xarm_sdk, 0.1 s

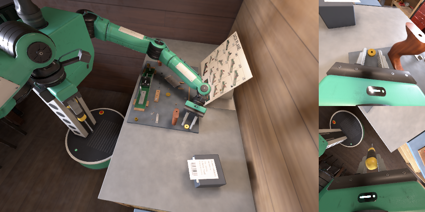R 375 -257 335, 0 1 -100, 94 -35 -1, 28. L 744 -15 27, -16 -85 -49, -98 18 0, 34. Base. Camera 694 -435 716, -15 57 -81, 95 31 4
right.set_servo_cartesian([375.3, -256.6, 334.6, -179.5, -0.6, 69.6])
right.set_gripper_position(220)
left.set_servo_cartesian([744.2, -15.4, 26.7, 179.5, -60.4, -100.2])
left.set_gripper_position(261)
base.move(0.0, 0.0, 0.0)

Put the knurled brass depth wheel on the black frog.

right.set_servo_cartesian([375.5, -256.7, 334.8, -179.5, -0.6, 69.6])
right.set_gripper_position(2)
left.set_servo_cartesian([744.3, -15.9, 26.5, 179.6, -60.4, -100.2])
left.set_gripper_position(0)
